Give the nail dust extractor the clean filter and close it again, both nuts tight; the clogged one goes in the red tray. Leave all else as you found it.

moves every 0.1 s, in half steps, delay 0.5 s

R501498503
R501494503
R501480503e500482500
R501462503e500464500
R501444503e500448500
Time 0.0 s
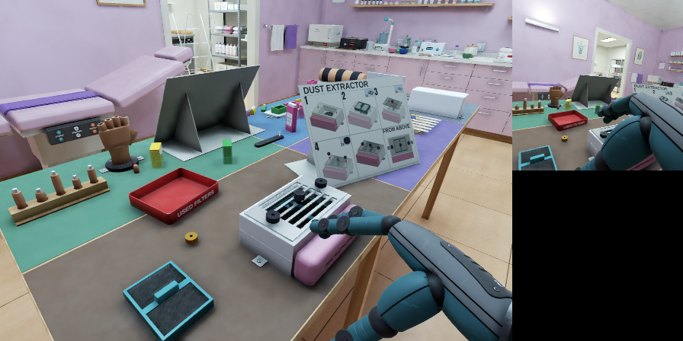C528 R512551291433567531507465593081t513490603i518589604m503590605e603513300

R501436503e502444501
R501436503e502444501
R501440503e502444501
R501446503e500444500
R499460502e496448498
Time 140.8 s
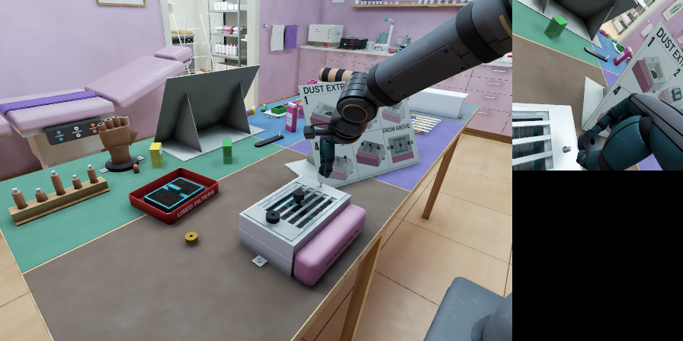C528 R536582394500600501501499600013t513521604i513556605m505538553e574494311

R499506502
R501508503
R502508501
R502508501
R500508500
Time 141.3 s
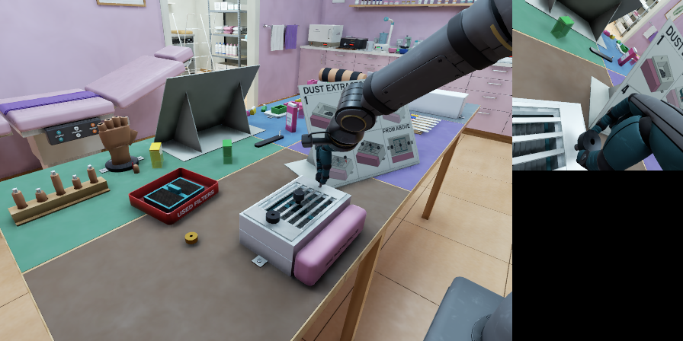C528 R536584393499600500500500600013t513521604i513556605m505538553e573494311

hold
hold
hold
R499502502
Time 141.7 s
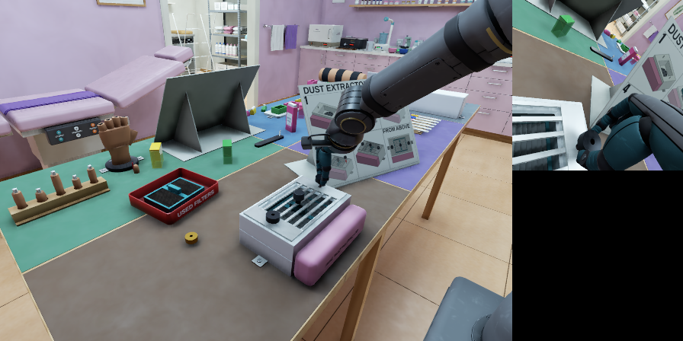C528 R536585393499600500500500600013t513521604i513556605m505538553e573495311

R499504502t501509498i500492498
Rt500503499i500497499
Rt500499500i500501500
Rt500499500i501501500
Rt500498500i501502500
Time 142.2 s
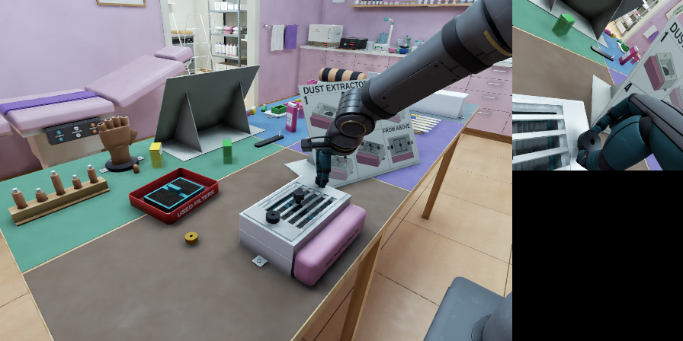C528 R536586393499600500500500600013t513521604i513556605m505538553e572495312

hold
R501500503i500501500
R501500516
R499500529i499501500m500499504
R480500530
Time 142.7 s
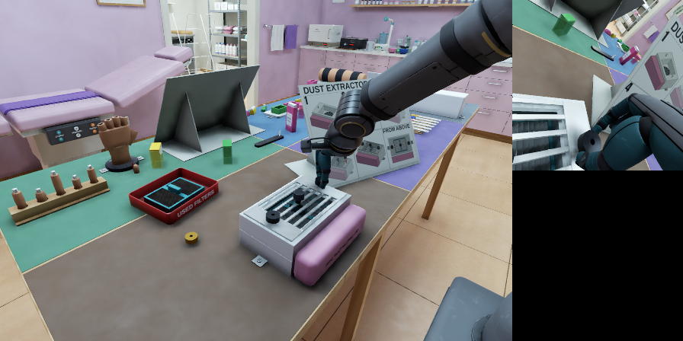C528 R535586393499600500500500600017t513518604i514558605m505538553e572495312

R464500517t501504500i500501500
R464502479t501510499m500500501
R480502444t502512499
R513500441m500500501
R541498465t500501500m500500503
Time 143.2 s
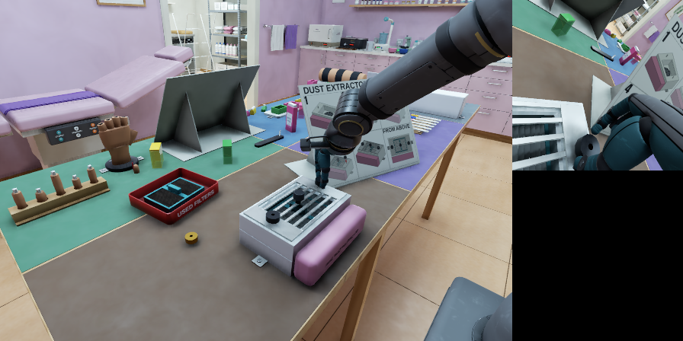C528 R535586396500600500500500600025t511510605i513559605m505537556e570496314

R557500489t500498500i500501500m500500504
R566502503t500498501i499498500
R559502533
R530502559i498487499
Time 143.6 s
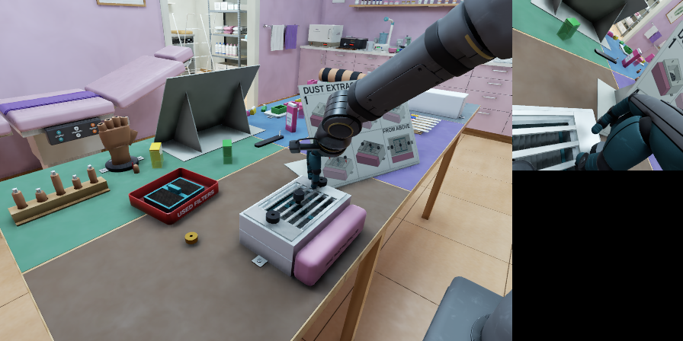C528 R531586390500600501500499600016t513520604i513559605m505537557e571495311

R488500562i499494499
R460502538i500499500m500500501
R443500513i500501500
R436498498
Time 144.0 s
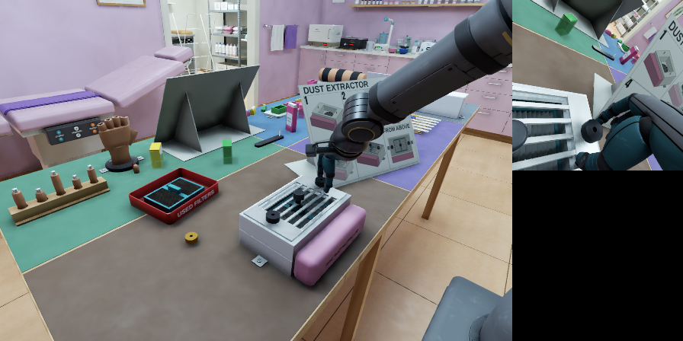C528 R540586390499600500500500600020t513518605i513565606m505537561e576494309

R446498470t510505500i500501500
R469498443t514511500
R511500445t508510499
R541500465t501502500
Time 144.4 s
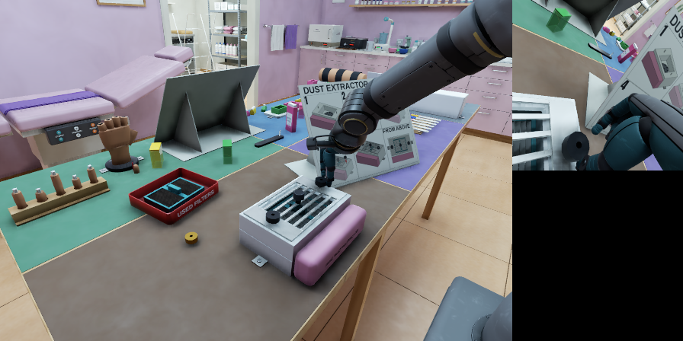C528 R537587397500600500500500600022t505514604i513560605m505537562e570496314

R557500489t498500500
R566502503t497499500
R558502532t498499500i498492499
R528500558i499488499
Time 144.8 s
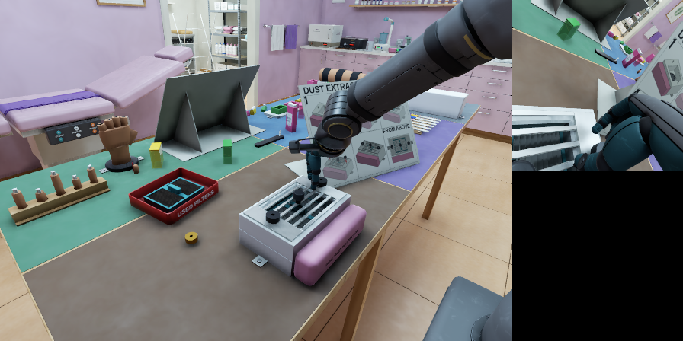C528 R531586390499600500500500600018t515519604i513560605m505537562e571495311

R486500561
R460502538i500499500
R442500512i500501500
R436498498
